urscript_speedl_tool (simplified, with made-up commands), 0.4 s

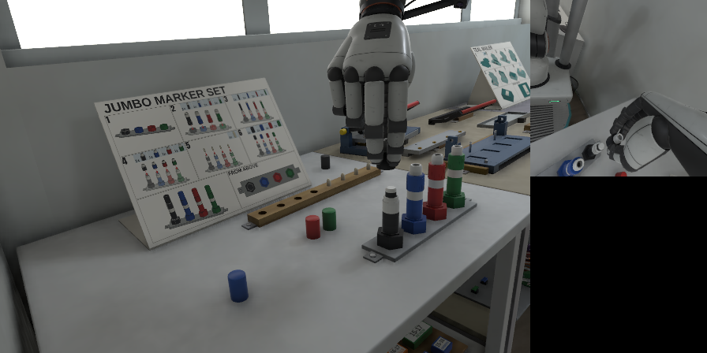R 166 149 519, -2 100 1, -39 0 -92, 17, tips 22 44 176, 33 83 178, 9 83 178, -14 61 80, -31 59 72. Base. Camera 1167, -3 32 95, 100 10 0

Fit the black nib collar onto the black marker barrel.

speedl(in_tool([0.004, 0.001, 0.002, -0.01, 0.01, -0.02]), a=5)
rq_move(250)
set_thumb([0.000, 0.000, 0.000])
set_index([0.000, 0.000, 0.000])
set_middle([0.000, 0.000, 0.000])
set_ring([0.000, 0.000, 0.000])
set_little([0.000, 0.000, 0.000])
set_base([0.000, 0.000, 0.000])
